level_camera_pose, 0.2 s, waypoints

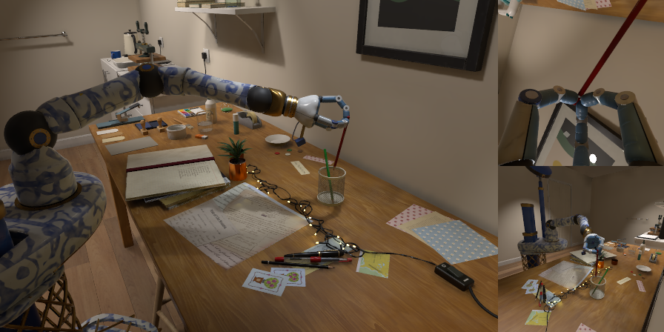R 261 330 1003, 96 24 -13, 15 -8 98, 4, tips 0 -14 132, 6 5 132, -7 5 133. Camera 1349, -2 42 91, 100 4 0
R565582501596524487515492598004t500500500i500500500m500500500

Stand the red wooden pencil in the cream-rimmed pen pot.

R564592501596523487516492598000t500505498i495495496m505495495
